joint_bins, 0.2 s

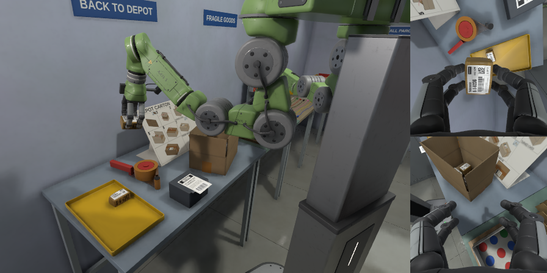R joints 26 21 62 13 98 -140 42, 580 -259 225, 6 71 -70, 100 -9 0, 80, tips 19 -48 147, 18 48 147, -18 48 147, -18 -48 146. L joints 36 -19 96 54 68 -157 30, 432 456 323, 20 16 -97, -98 5 -19, 45, tips 18 30 146, 18 -30 146, -18 -30 146, -18 30 146. Torso joints 769. Base. Camera -355 609 614, 79 -46 -41, -49 -87 3

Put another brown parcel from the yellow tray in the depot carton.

128 128 128 128 128 128 128 162 128 128 128 128 128 128 128 128 128 128 128 128 103 140 127 118 133 121 144 60 128 128 128 128 128 128 128 128 128 128 128 128 128 128 128 128
